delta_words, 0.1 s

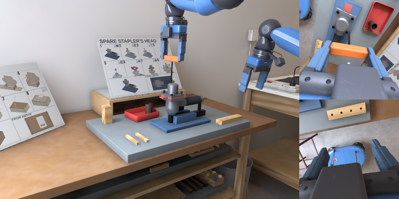R 406 216 1002, -11 98 17, 84 0 55, 94. L 93 110 1047, 0 100 0, -71 0 70, 75. Base. Camera 419, 1 27 96, 100 -2 0

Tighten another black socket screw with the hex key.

R right 0 L right 12 down 1 near 1 tipaway 0 close 10 B500500500
